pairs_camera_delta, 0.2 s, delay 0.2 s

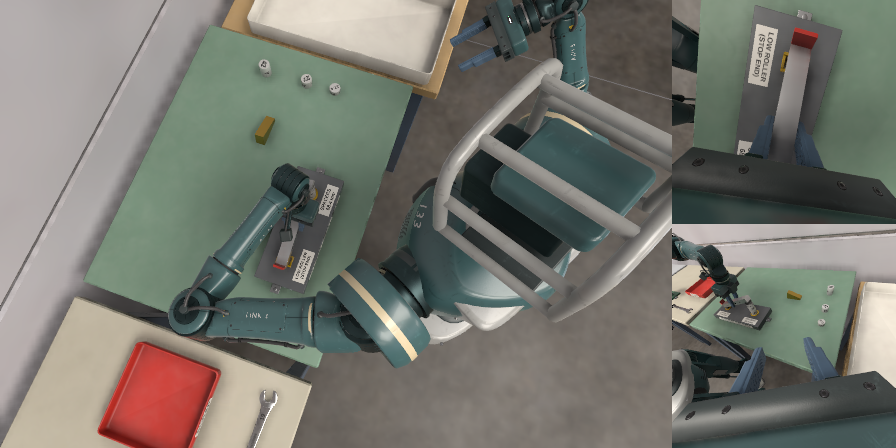R 270 -370 842, -81 30 50, -22 -95 22, 54. L -103 -1 967, -6 39 92, -94 -33 8, 28. Base. Camera 1027, 0 -23 -97

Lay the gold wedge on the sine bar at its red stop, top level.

R: position x=+0 y=+0 z=+0 | L: position x=+0 y=+0 z=+0 rotation rx=+0.2 ry=+0.0 rz=+0.0 grip=+22 | base forward=+0 left=+0 turn_left=+0.0
